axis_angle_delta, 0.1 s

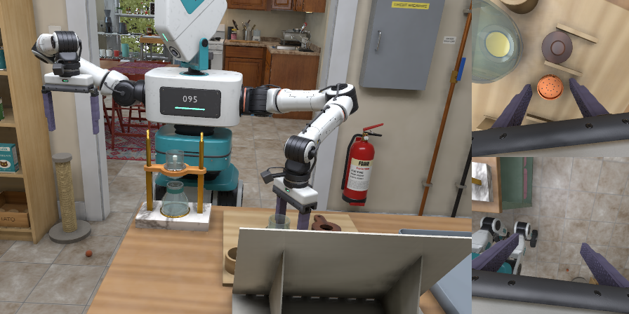R 280 -340 232, 0 0 -100, 0 -100 0, 128. L 499 333 32, -1 0 -100, -84 -54 1, 78. Base. Camera 1418 216 608, -93 -4 -36, -6 100 5

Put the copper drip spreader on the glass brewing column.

right position: 0.0 0.0 0.0
left position: 0.0 0.0 0.0; rotation: -0.07 -0.98 -0.18 0.1; gripper: 4.5
base: 0.0 0.0 0.0
